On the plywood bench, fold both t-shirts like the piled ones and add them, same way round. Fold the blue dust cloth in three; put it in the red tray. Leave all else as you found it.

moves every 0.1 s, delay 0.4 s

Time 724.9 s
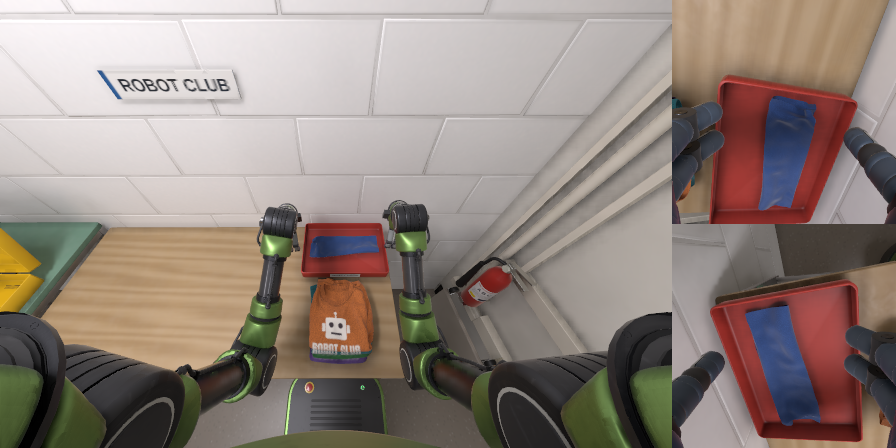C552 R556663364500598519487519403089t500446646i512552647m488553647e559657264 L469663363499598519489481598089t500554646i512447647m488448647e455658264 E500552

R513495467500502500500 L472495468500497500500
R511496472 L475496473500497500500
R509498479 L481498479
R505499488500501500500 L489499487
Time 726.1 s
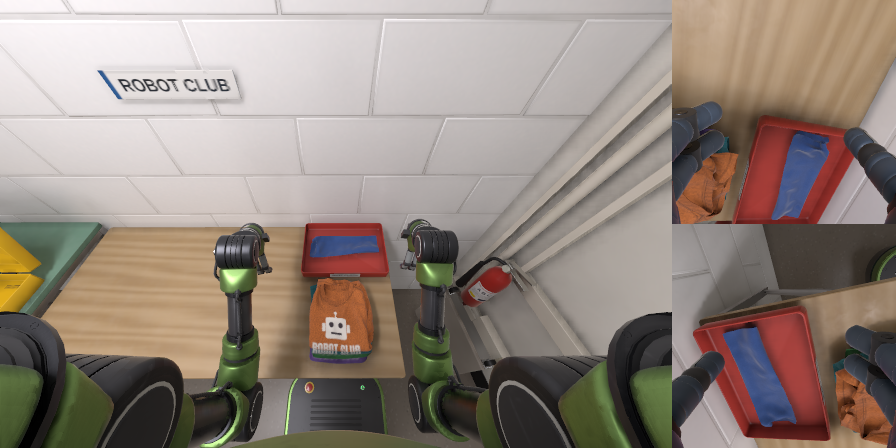C552 R564658343501598521483521404089t500446646i512552647m488553647e560660246 L450658342499598521482479596089t500554646i512447647m488448647e450660245 E500552

hold
hold
hold
hold
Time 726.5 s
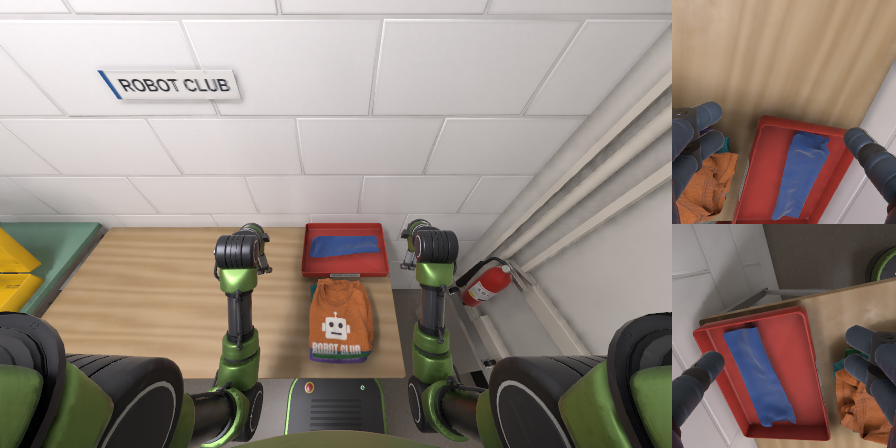C552 R564658343501598521483521404089t500446646i512552647m488553647e560660247 L450658342499598521482479596089t500554646i512447647m488448647e450660245 E500552

hold
hold
hold
hold
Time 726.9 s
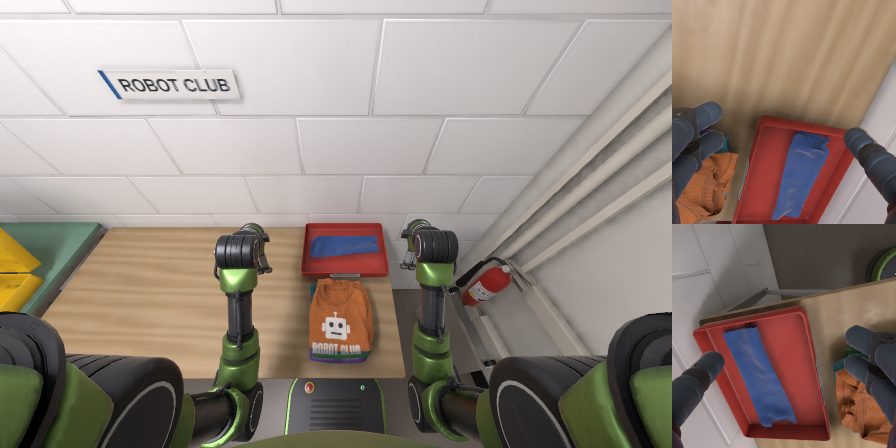C552 R564658343501598521483521404089t500446646i512552647m488553647e560660246 L450658342499598521482479596089t500554646i512447647m488448647e450660245 E500552

done
